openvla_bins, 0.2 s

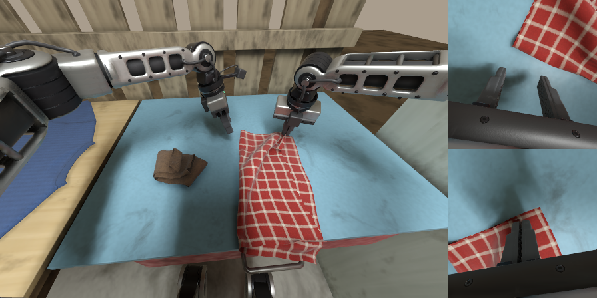R 206 -59 510, 7 51 86, 95 22 -21, 2. L 15 -80 504, 35 65 67, 8 69 -72, 46. Base. Head 3 46. Camera 503, 0 -70 -72

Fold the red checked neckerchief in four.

128 128 127 128 128 128 97 128 128 128 128 128 128 107 128 128 128 128 128
